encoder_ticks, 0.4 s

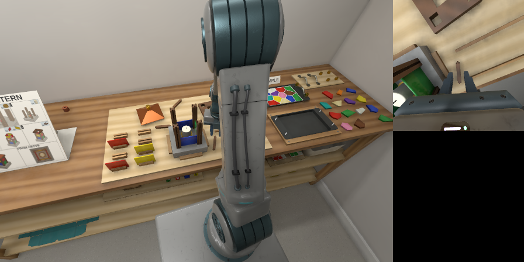R joints -4 20 -20 130 13 32 -1, 423 -89 73, 0 0 -100, -42 -91 0, 26. Torso joints 527. Camera -5 128 682, 60 -18 -78, -29 -96 0
1999,2274,1816,3522,2192,2416,2037,26,527

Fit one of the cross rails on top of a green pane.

2023,2316,1841,3531,2222,2366,2010,26,527
